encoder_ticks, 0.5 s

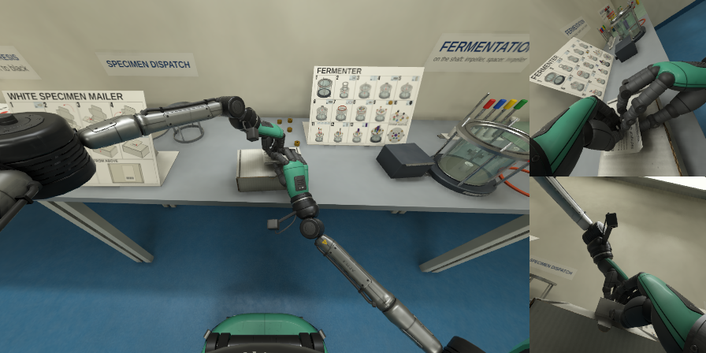R joints 10 23 -36 105 -109 -26 136, 547 -36 920, 86 40 -30, 35 -6 93, 19, tips 15 37 125, 23 70 128, 5 71 124, -13 74 122, -27 76 110. L joints 93 24 -95 72 106 -43 -27, 595 -31 908, 3 -8 -100, -40 91 -9, 0, tips 15 -44 123, 22 -53 125, 4 -49 125, -13 -51 122, -27 -53 109. Torso joints 244. Base. Head 0 40. Camera 138 0 1296, 68 0 -73, 0 -100 0
2159,2306,1642,3243,811,1758,3599,19,15,37,125,23,70,128,5,71,124,-13,74,122,-27,76,110,3104,2316,964,2866,3256,1561,1745,0,15,-44,123,22,-53,125,4,-49,125,-13,-51,122,-27,-53,109,244,0,0,2048,2048,2503

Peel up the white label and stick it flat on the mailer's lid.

2159,2306,1643,3244,812,1759,3598,18,16,40,124,21,74,128,5,73,124,-12,74,122,-27,76,110,3098,2314,962,2862,3253,1565,1742,0,17,-56,119,20,-45,122,5,-46,123,-13,-51,122,-27,-53,109,244,0,0,2048,2048,2503
